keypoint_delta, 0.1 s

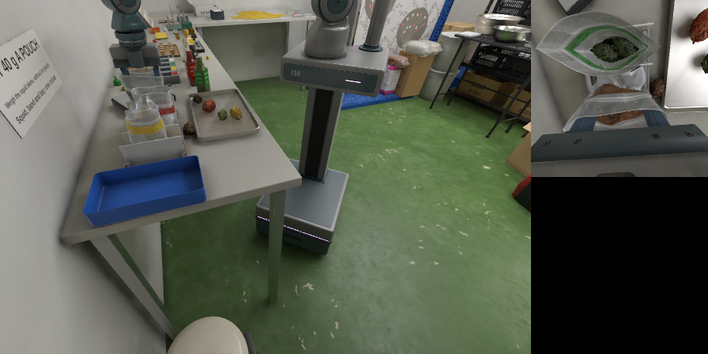R -341 276 686, -4 100 -1, 94 4 33, 62. Base. Camera 1236, 0 66 75, 100 0 0

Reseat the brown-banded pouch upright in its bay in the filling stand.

R501480499495501498503501501 B500500500
